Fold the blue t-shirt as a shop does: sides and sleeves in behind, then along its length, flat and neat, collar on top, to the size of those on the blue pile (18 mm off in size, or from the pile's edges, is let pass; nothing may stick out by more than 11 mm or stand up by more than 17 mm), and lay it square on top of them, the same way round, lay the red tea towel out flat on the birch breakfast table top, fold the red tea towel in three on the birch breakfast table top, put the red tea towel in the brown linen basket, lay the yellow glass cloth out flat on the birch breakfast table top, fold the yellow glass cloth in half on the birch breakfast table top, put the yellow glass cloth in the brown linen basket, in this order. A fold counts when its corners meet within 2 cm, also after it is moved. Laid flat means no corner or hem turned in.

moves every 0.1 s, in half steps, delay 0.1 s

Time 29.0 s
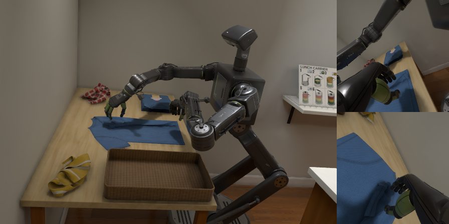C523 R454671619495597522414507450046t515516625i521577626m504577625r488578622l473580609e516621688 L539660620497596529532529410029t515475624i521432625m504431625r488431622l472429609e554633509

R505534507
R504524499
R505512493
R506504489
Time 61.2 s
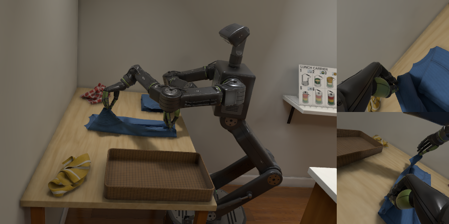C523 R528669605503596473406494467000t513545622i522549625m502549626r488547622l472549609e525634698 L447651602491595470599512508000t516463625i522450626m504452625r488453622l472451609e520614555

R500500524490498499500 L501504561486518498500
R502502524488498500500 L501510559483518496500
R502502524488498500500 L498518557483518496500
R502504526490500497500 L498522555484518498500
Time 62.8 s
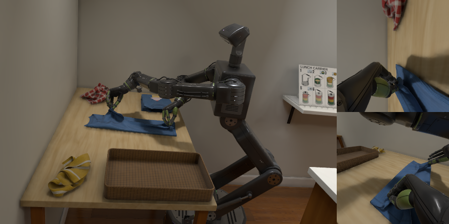C523 R528674622507584446407486467000t513546622i522549625m502549626r488547622l472549609e546649733 L445669640482574435593491463000t516462625i522449626m504452625r488453622l472451609e518618598

R502500498
hold
hold
hold
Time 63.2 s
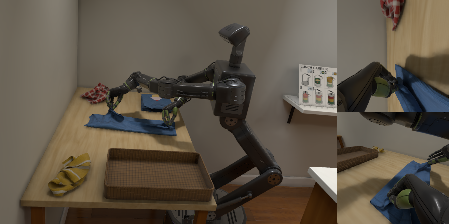C523 R528675622507584446407486467000t513546622i522549625m502549626r488547622l472549609e546649733 L445669640482574435593491463000t516462625i522449626m504452625r488453622l472451609e518618599

hold
hold
L501498496498500500500
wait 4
R503494492502500500500 L503484490504498501500
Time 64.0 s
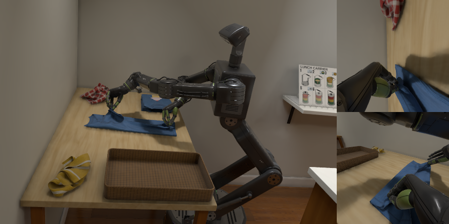C523 R528675622507584446407486467000t513546622i522549625m502549626r488547622l472549609e546649733 L445669640482574435593491463000t516462625i522449626m504452625r488453622l472451609e518618599

R502488486504500501500 L503468477508496503500
R503484477506500501500 L502454461511492504500
R502484471510500501500 L505448451513488504500
R502484469510500503500 L504446445515486504500
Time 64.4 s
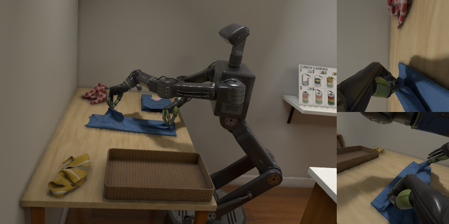C523 R528673620506585448407486466000t513546622i522549625m502549626r488547622l472549609e543649729 L445664636482576438594494466000t516462625i522449626m504452625r488453622l472451609e516616592

R504484469510500503500 L505450441515486506500
R504488471510500503500 L505456439515486506500
R504490471510500501500 L505458435517486506500e502480431
R502494471510500501500 L506464432517484504500
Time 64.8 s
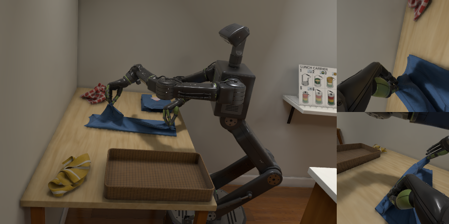C523 R528670614505589455407488465000t513546622i522549625m502549626r488547622l472549609e537647719 L445654624485582445597502475000t516462625i522449626m504452625r488453622l472451609e515612577

R502496471512500502500 L506468430517484504500
R502500473512500502500 L506474430517484504500
R504502475510500501500 L506482430517482504500
R504506475510500501500 L505492435515482504500
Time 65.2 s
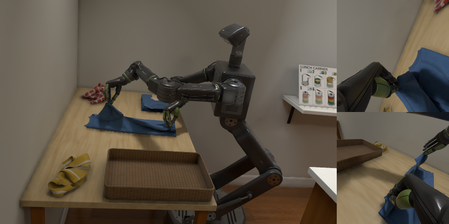C523 R528670608504593463407490465000t513546622i522549625m502549626r488547622l472549609e532646708 L446647609488588455599507487000t516462625i522449626m504452625r488453622l472451609e517609563

R503508477510500503500 L505500437515482506500
R503510481508500503500 L504510445513482504500
R504508483506500501500 L503514455510486503500
R503506490506500501500 L504512469508490503500
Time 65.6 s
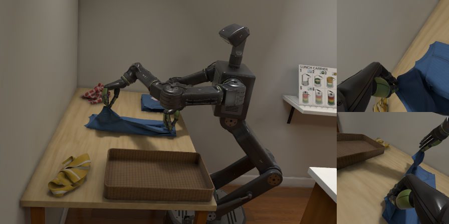C523 R529672604504595469407492464000t513546622i522549625m502549626r488547622l472549609e530645700 L447648596490593464599511502000t516462625i522449626m504452625r488453622l472451609e521612551

R501506494 L501508482506492501500e508502485
R502504500 L503508504500500500500
R501500508496500501500 L501506522494506499500
R502500514492500499500 L502512538488510498500
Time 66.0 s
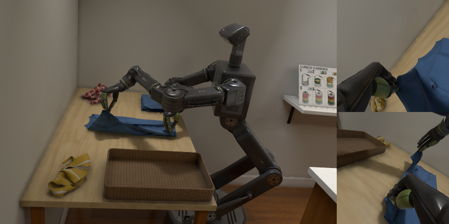C523 R528674602503596472407493464000t513546622i522549625m502549626r488547622l472549609e529645697 L447651592491594468599512507000t516462625i522449626m504452625r488453622l472451609e523613548

R502500516492500497500 L500514544485512496500
R500500514492500499500 L501516548483514496500
R500500514490500499500 L501518546483514496500
R502502514490500499500 L500520544485514496500
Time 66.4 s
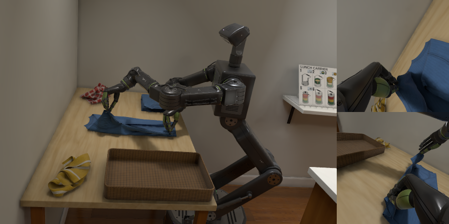C523 R528674604504594467407491464000t513546622i522549625m502549626r488547622l472549609e531646702 L447654600490591459600509497000t516462625i522449626m504452625r488453622l472451609e520614555

R502502516490500499500 L498520545485514496500
R502500514490500499500 L498520543485514496500
R502502514492500497500 L498520541483512496500
R500502514492500499500 L500522538483512496500e491500548
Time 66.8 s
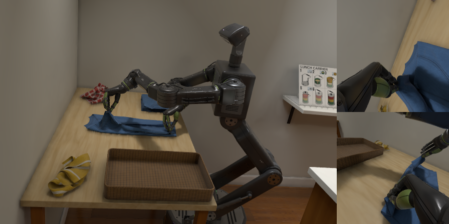C523 R528675607504591460407489465000t513546622i522549625m502549626r488547622l472549609e533648709 L446659609488586450599505486000t516462625i522449626m504452625r488453622l472451609e517615565

R502502514490500499500 L500522540485514496500
R502502514490500499500 L498520541485514496500
R502502514492500499500 L500522540485514496500
R501500510494500499500 L500522538485512496500
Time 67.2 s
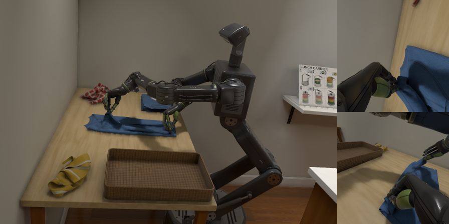C523 R528675609505589454407488465000t513546622i522549625m502549626r488547622l472549609e537650715 L446663616486580442597501478000t516462625i522449626m504452625r488453622l472451609e516616574

R499500506496500499500e500494514 L499522535485512494500
Re495490509 L499512522
R500498502
hold
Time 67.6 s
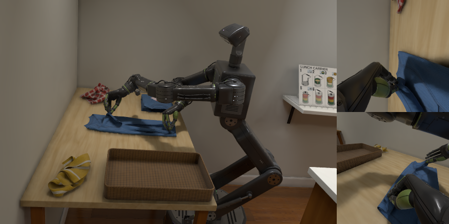C523 R528676611506587451407487466000t513546622i522549625m502549626r488547622l472549609e537649719 L445668624484574435595494469000t516462625i522449626m504452625r488453622l472451609e516618583

hold
L502498500500502500500
L502498500
L502498500500500500500
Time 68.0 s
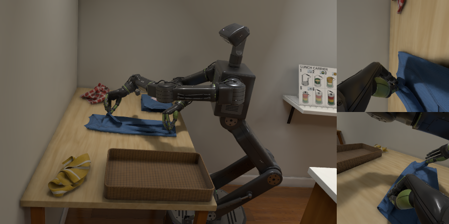C523 R528676611506587451407487466000t513546622i522549625m502549626r488547622l472549609e537649719 L445668624483574435595494469000t516462625i522449626m504452625r488453622l472451609e516618583

hold
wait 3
R502500502500498502500 L500500502498502498500
R503500506498494502500 L499506508493506497500
R503500510499490504500e527524520 L500512516491508495500
